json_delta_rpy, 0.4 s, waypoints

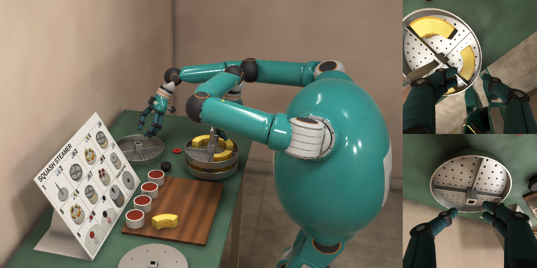R 680 -61 92, 32 47 -82, -83 56 0, 45, tips 0 -32 146, 12 31 147, -12 31 147. L 344 -98 130, 1 0 -100, -56 -83 0, 45, tips 0 31 146, 12 -31 147, -12 -31 147. Base. Camera -160 1551 1097, 31 -82 -49, -93 -36 2

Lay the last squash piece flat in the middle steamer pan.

{"right": {"position": {"x": -0.1, "y": 0.3, "z": 0.0}, "thumb": {"thumb_x": 0.0, "thumb_y": -0.3, "thumb_z": 0.1}, "index": {"index_x": 0.0, "index_y": 0.8, "index_z": -0.1}, "middle": {"middle_x": 0.0, "middle_y": 0.5, "middle_z": -0.1}}, "left": {"position": {"x": -56.1, "y": 72.8, "z": 1.4}, "rotation": {"roll": 0.2, "pitch": 0.7, "yaw": 9.4}, "grip": 0.38, "thumb": {"thumb_x": 0.0, "thumb_y": 1.2, "thumb_z": -0.1}, "index": {"index_x": 0.0, "index_y": -1.5, "index_z": -0.1}, "middle": {"middle_x": 0.0, "middle_y": -1.2, "middle_z": -0.1}}, "base": {"forward": 0.0, "left": -0.2, "turn_left": 0.0}}
